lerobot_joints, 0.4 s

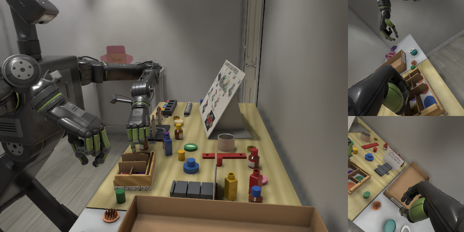R joints 90 81 -68 134 -98 77 -139, 380 -268 1023, -1 0 -100, 97 25 0, 12, tips 15 33 125, 23 60 125, 6 60 126, -10 40 66, -21 39 60. L joints 80 49 -91 129 73 -34 7, 356 10 912, 8 -26 -96, -23 93 -27, 0, tips 21 -44 80, 18 -48 125, 6 -43 74, -10 -40 66, -22 -39 60. Torso joints 370. Base. Camera 711 -730 1306, -26 91 -33, 96 27 -3
{"right_j1.pos": 90.2, "right_j2.pos": 80.9, "right_j3.pos": -68.0, "right_j4.pos": 134.4, "right_j5.pos": -97.8, "right_j6.pos": 77.4, "right_j7.pos": -139.3, "right_grip.pos": 13, "right_thumb_x.pos": 15.1, "right_thumb_y.pos": 33.2, "right_thumb_z.pos": 124.5, "right_index_x.pos": 23.4, "right_index_y.pos": 60.2, "right_index_z.pos": 125.2, "right_middle_x.pos": 5.8, "right_middle_y.pos": 60.4, "right_middle_z.pos": 125.6, "right_ring_x.pos": -9.7, "right_ring_y.pos": 40.4, "right_ring_z.pos": 66.1, "right_little_x.pos": -21.4, "right_little_y.pos": 39.1, "right_little_z.pos": 59.8, "left_j1.pos": 80.3, "left_j2.pos": 49.4, "left_j3.pos": -91.5, "left_j4.pos": 128.9, "left_j5.pos": 72.8, "left_j6.pos": -34.5, "left_j7.pos": 7.4, "left_grip.pos": 0, "left_thumb_x.pos": 21.3, "left_thumb_y.pos": -43.9, "left_thumb_z.pos": 80.3, "left_index_x.pos": 17.5, "left_index_y.pos": -48.2, "left_index_z.pos": 124.7, "left_middle_x.pos": 5.9, "left_middle_y.pos": -43.4, "left_middle_z.pos": 74.3, "left_ring_x.pos": -9.9, "left_ring_y.pos": -39.8, "left_ring_z.pos": 66.4, "left_little_x.pos": -22.5, "left_little_y.pos": -38.7, "left_little_z.pos": 59.8, "t1.pos": 369.5, "forward.pos": 0.0, "left.pos": 0.0, "turn_left.pos": 0.0}

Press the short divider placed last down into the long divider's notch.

{"right_j1.pos": 90.2, "right_j2.pos": 80.8, "right_j3.pos": -68.0, "right_j4.pos": 134.4, "right_j5.pos": -97.8, "right_j6.pos": 77.4, "right_j7.pos": -139.3, "right_grip.pos": 13, "right_thumb_x.pos": 15.1, "right_thumb_y.pos": 32.6, "right_thumb_z.pos": 124.4, "right_index_x.pos": 23.5, "right_index_y.pos": 61.0, "right_index_z.pos": 125.4, "right_middle_x.pos": 5.7, "right_middle_y.pos": 60.9, "right_middle_z.pos": 126.0, "right_ring_x.pos": -9.7, "right_ring_y.pos": 40.4, "right_ring_z.pos": 65.4, "right_little_x.pos": -21.4, "right_little_y.pos": 39.5, "right_little_z.pos": 59.1, "left_j1.pos": 79.0, "left_j2.pos": 49.4, "left_j3.pos": -92.0, "left_j4.pos": 128.5, "left_j5.pos": 71.4, "left_j6.pos": -33.8, "left_j7.pos": 7.2, "left_grip.pos": 0, "left_thumb_x.pos": 21.3, "left_thumb_y.pos": -43.9, "left_thumb_z.pos": 80.1, "left_index_x.pos": 17.3, "left_index_y.pos": -48.6, "left_index_z.pos": 124.4, "left_middle_x.pos": 5.7, "left_middle_y.pos": -43.3, "left_middle_z.pos": 74.1, "left_ring_x.pos": -9.9, "left_ring_y.pos": -39.8, "left_ring_z.pos": 66.3, "left_little_x.pos": -21.9, "left_little_y.pos": -38.6, "left_little_z.pos": 60.3, "t1.pos": 369.5, "forward.pos": 0.0, "left.pos": 0.0, "turn_left.pos": 0.0}
